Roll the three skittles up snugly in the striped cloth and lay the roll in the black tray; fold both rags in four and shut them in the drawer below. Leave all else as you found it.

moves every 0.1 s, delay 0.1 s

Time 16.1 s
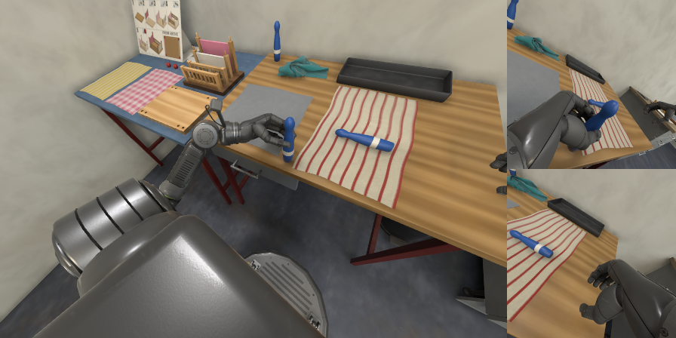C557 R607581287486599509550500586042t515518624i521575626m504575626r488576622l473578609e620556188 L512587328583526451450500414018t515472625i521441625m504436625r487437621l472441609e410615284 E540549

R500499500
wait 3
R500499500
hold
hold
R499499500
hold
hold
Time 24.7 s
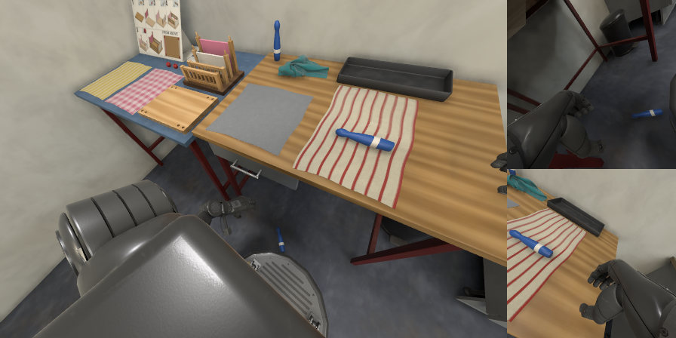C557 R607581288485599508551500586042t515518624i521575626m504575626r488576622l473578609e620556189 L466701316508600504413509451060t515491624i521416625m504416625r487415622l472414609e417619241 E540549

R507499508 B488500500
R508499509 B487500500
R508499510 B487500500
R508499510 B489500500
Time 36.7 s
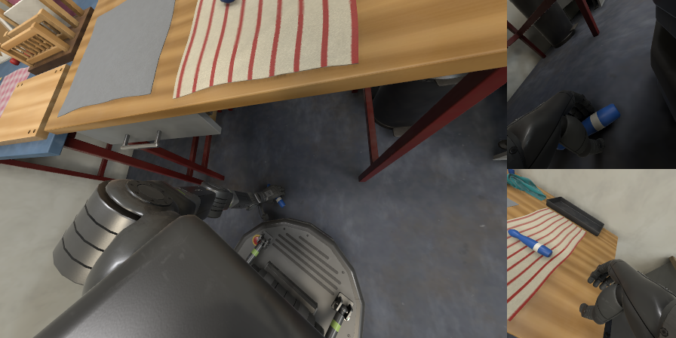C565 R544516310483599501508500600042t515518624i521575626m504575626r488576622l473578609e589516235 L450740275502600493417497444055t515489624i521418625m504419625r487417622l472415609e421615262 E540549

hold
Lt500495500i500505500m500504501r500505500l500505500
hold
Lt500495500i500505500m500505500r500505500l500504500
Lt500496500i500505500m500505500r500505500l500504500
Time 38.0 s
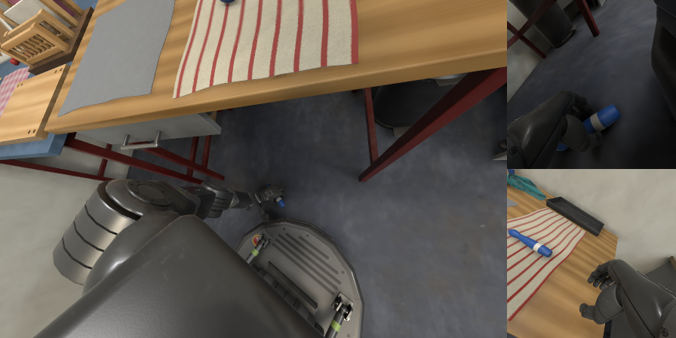C565 R544516310483599501508500600042t515518624i521575626m504575626r488576622l473578609e589516235 L451740275502600493417498444033t515476624i521433625m504423625r487434622l472431609e422615262 E540549

Lt500495500i500504500m500505500r500506500l500506500
Lt500495500i500504500m500505500r500506500l501506500
Lt500500499i501500500m500505500r500500499l501506500
Lt500500499m500505500l500506500
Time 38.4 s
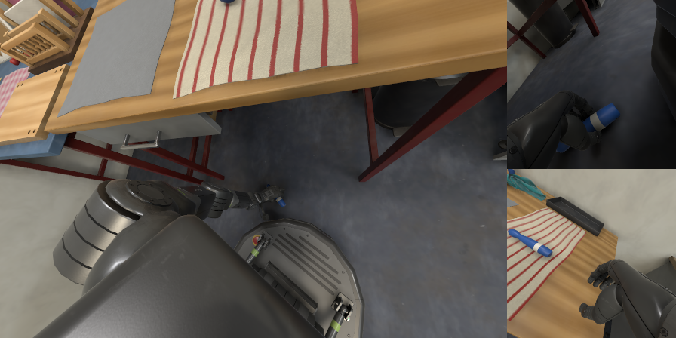C565 R544516310483599501508500600042t515518624i521575626m504575626r488576622l473578609e589516235 L451740275502600493417498444028t515473625i521436626m504426625r487439622l472439609e421615262 E540549

Li500499500m500505500l500505500
Ll500506500
Lm500505500l500501500
Lm500505500r500499501
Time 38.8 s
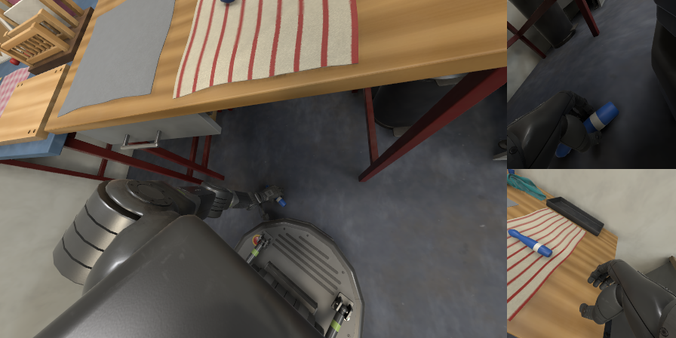C565 R544516310483599501508500600042t515518624i521575626m504575626r488576622l473578609e589516235 L451740275502600493417498444028t515474624i521434626m504428625r487438621l472445610e421615262 E540549

Lm500505500
Lm500505500
Lm500505500
Lm500505500
Lm500506500
hold
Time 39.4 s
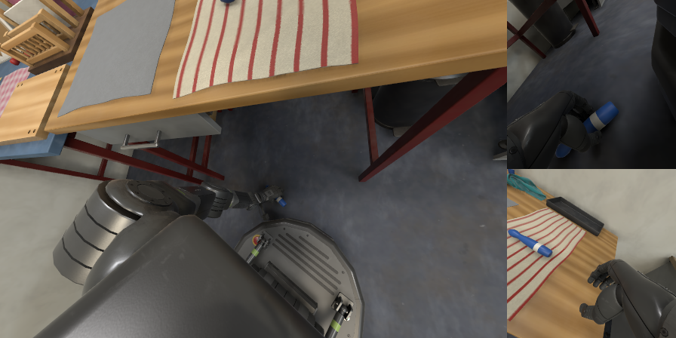C565 R544516310483599501508500600042t515518624i521575626m504575626r488576622l473578609e589516235 L451740275502600493417498444026t515474624i521434626m504432626r487437622l472444610e421615262 E540549

Lm500506500
Lm500506500
Lm500506500
Lm500506500
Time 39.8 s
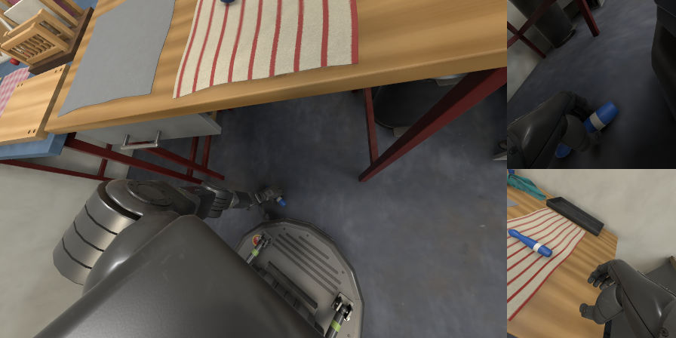C565 R544516310483599501508500600042t515518624i521575626m504575626r488576622l473578609e589516235 L451740275502600493417498444024t515474624i521434626m504437626r487437622l472444610e421615262 E540549

Lm500506499
Lt500496499i500503499m500502499r500501499l501497500
Lt500490498i500505498m500502498r500502499
Lt501485496i500507498m501503498
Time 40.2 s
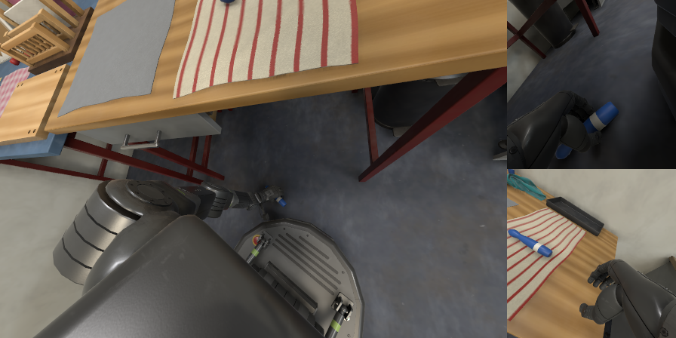C565 R544516310483599501508500600042t515518624i521575626m504575626r488576622l473578609e589516235 L451740275502600493417498444023t515475624i521435625m504439626r487437622l472443610e421615262 E540549

Lt501485496i500507498m501505498
Lt501487497
Li499508498
hold
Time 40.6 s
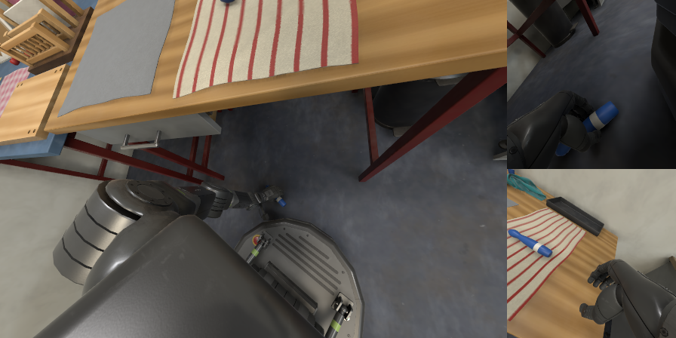C565 R544516310483599501508500600042t515518624i521575626m504575626r488576622l473578609e589516235 L450740275502600493417497444020t515472624i521435625m504438625r487438621l473441610e421615262 E540549

hold
L499497498
L499494498
L499491499
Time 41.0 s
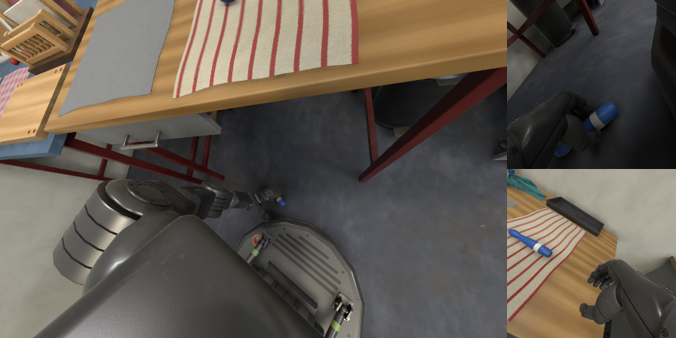C565 R544516310483599501508500600042t515518624i521575626m504575626r488576622l473578609e589516235 L450740275501600492417497444020t515472624i520436625m504438625r487438621l473441610e421615262 E540549

L500488500
L500487500
L500487499
L500490500
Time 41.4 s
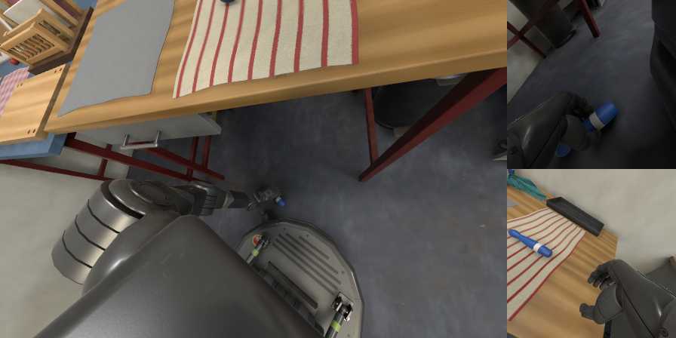C565 R543516310483599501508500600042t515518624i521575626m504575626r488576622l473578609e589516235 L450737275501600492417497444020t515472624i520436625m504438625r487438621l473441610e413612263 E540549

L500493500
hold
hold
hold
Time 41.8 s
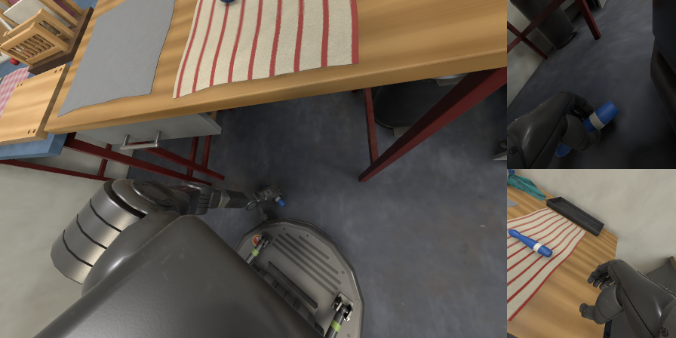C565 R544516310483599501508500600042t515518624i521575626m504575626r488576622l473578609e589516235 L450734275501600492417497444020t515472624i520436625m504438625r487438621l473441610e409611263 E540549

L500492499
L500484499
L499473499
L500467500
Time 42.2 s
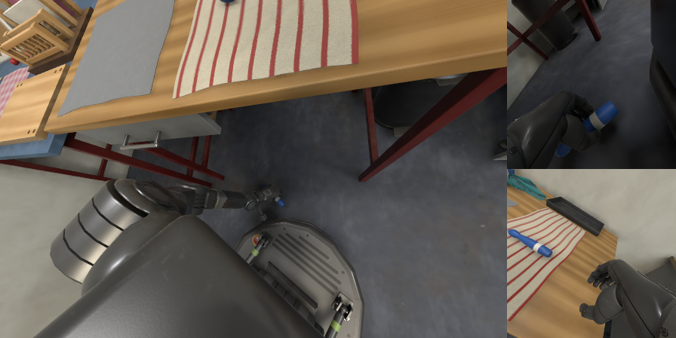C565 R544516310483599501508500600042t515518624i521575626m504575626r488576622l473578609e589516235 L450731275501600492417497444020t515472624i520436625m504438625r487438621l473441610e406609263 E540549

L500468500e469484483
L501473500e478488483
L500478500e484491482
L500480499e487493478
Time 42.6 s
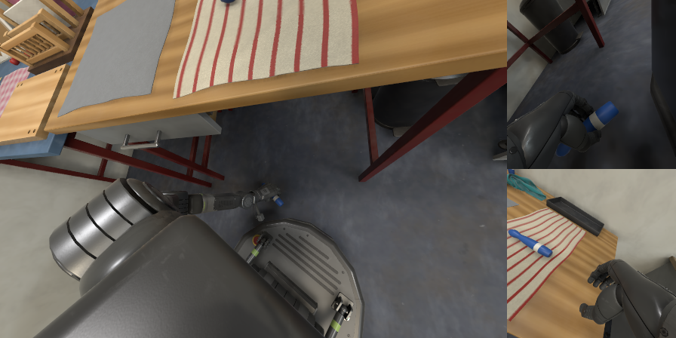C565 R544516310483599501508500600042t515518624i521575626m504575626r488576622l473578609e589516235 L450720275501600492417496444020t515472624i520436625m504438625r487438621l473441610e394603257 E540549

L500475500501500499500e483487494
L500466500502499498500
L496459500503498498500
L492457497504496497500
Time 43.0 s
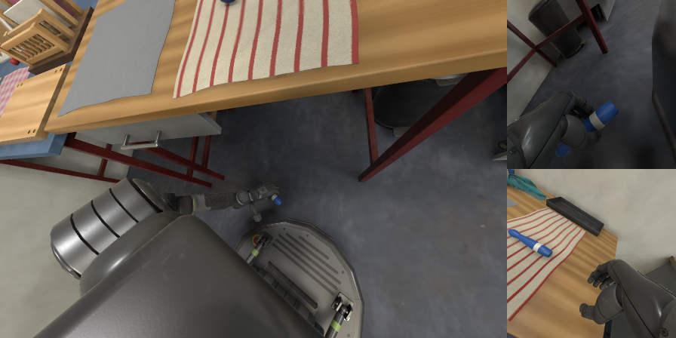C565 R544516310483599501508500600042t515518624i521575626m504575626r488576622l473578609e589516235 L450709275503600494418499443020t515472624i520436625m504438625r487438621l473441610e387598254 E540549

L488458497504496496500
L485459498504496496500
L482459499504496496500
L479460497504496496500
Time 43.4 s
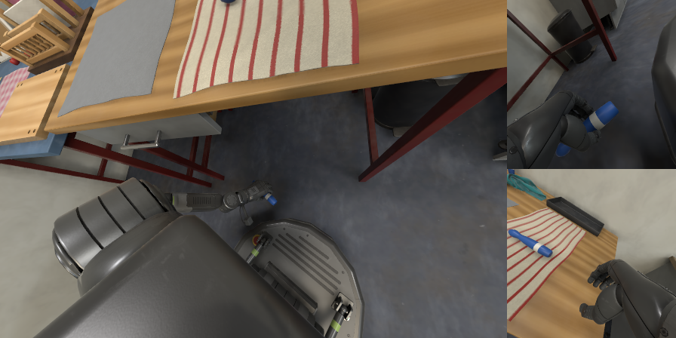C565 R544516310483599501508500600042t515518624i521575626m504575626r488576622l473578609e589516235 L445694275507600499421505439020t515472624i520436625m504438625r487438621l473441610e377586257 E540549

L479462497504496496500t502487497i500508498m500505499
L480466498504497497500
L483472499504498497500
L487481499503498498500
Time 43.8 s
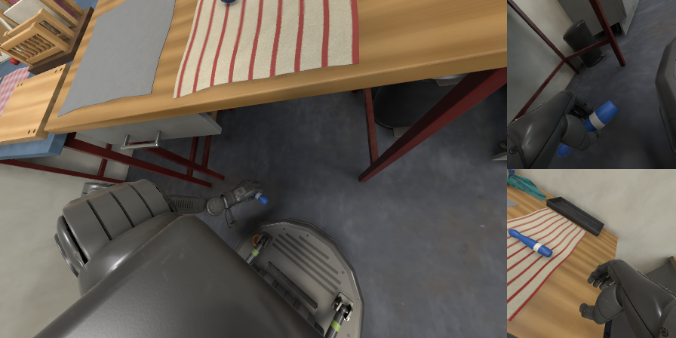C565 R544516310483599501508500600042t515518624i521575626m504575626r488576622l473578609e589516235 L438680274512599505424512436020t516472624i521436625m504438626r487438621l473441610e369572258 E540549

L492489498
hold
hold
hold
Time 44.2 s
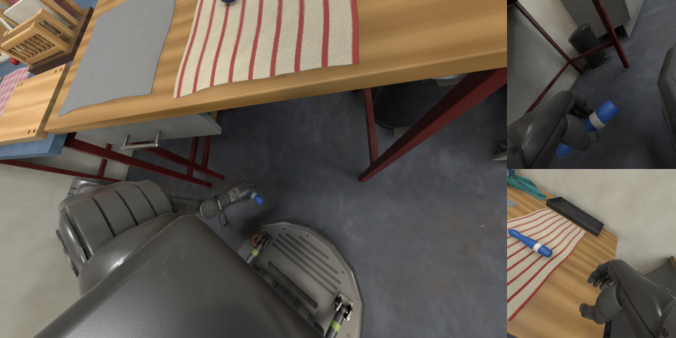C565 R544516310483599501508500600042t515518624i521575626m504575626r488576622l473578609e589516235 L435676274513599507425514435020t516472624i521436625m504438626r487438621l473441610e367567260 E540549

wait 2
R500500499 L500498500e499499497
L500495501e499498494
L501492501e498495492
R501499499e500496496 L501489500e498493492
R501501499e500496495 L501488500e498491491
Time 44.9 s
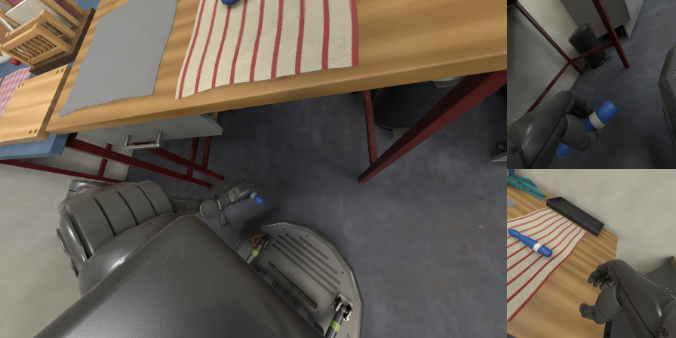C565 R544517310483599501508500600042t515518624i521575626m504575626r488576622l473578609e589517235 L436676275513599507425514435020t516472624i521436625m504438626r487438621l473441610e367567259 E540549

Re500494493 L500486500501500500500e498489490
Re499492492 L500483501e498487489
Re499491491 L500481499e497485488
Re498490490 L500479499e497483488
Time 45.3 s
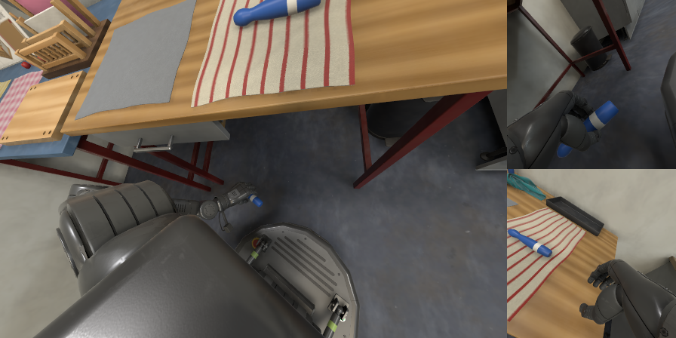C564 R548526314484599501509500600042t515518624i521575626m504575626r488576622l473578609e592523235 L439680280514599507424515437020t516472624i521436625m504438626r487438621l473441610e369572262 E540549

R501501499e497488489 L500477500e497482489
Re496487488 L500476500e497480490
Re496487488 L500476499e497480490
Re495486489 L500475499e497480491
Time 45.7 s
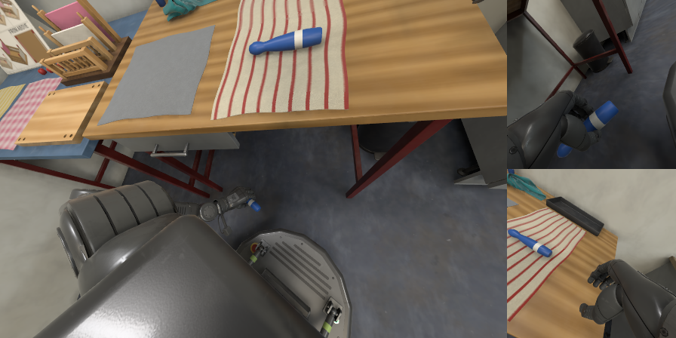C563 R554540319483599502511500599042t515518624i521575626m504575626r488576622l473578609e596532236 L445685288514599507423515438020t516472624i521436625m504438626r487438621l473441610e373578266 E540549

Re495486489 L500475500500500500500e497479493
Re494486489 L499474500e497478494
Re493485489 L500474499e498478495
R500499499e493484489 L500475498e498478494
